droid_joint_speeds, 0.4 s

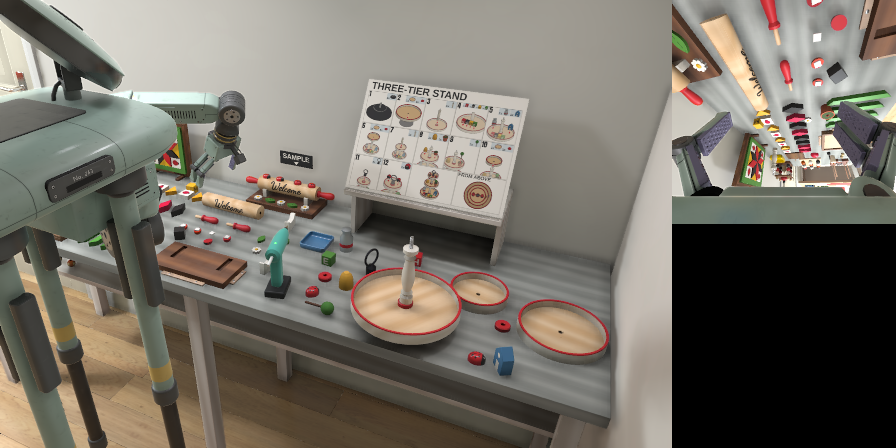R joints -65 114 78 120 83 105 48, 645 96 171, 12 42 -90, -97 23 -2, 120. Torso joints 617. Base. Camera -504 -819 816, 79 36 -49, 42 -91 1

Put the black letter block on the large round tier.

[-0.20, -0.07, 0.15, 0.04, 0.23, -0.11, -0.28, 0.00, 0.000, 0.000, 0.000, 0.000]
